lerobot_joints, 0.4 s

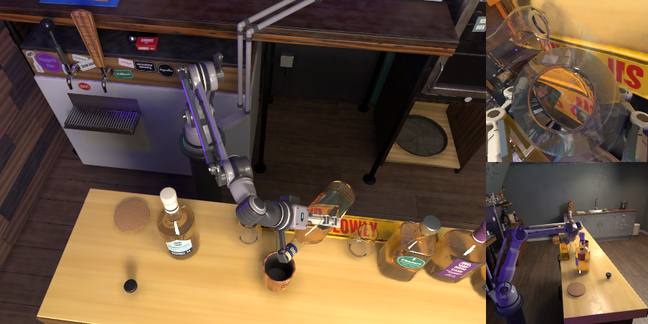R joints 20 28 95 50 89 33, 565 -15 90, 28 72 -64, -70 -31 -65, 75. Camera 782 -432 928, -46 37 -81, 62 79 1
{"j1.pos": 20.3, "j2.pos": 27.7, "j3.pos": 94.9, "j4.pos": 50.2, "j5.pos": 89.3, "j6.pos": 33.2, "grip.pos": 71}

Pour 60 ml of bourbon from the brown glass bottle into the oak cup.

{"j1.pos": 20.9, "j2.pos": 28.1, "j3.pos": 95.3, "j4.pos": 52.2, "j5.pos": 90.9, "j6.pos": 33.7, "grip.pos": 62}
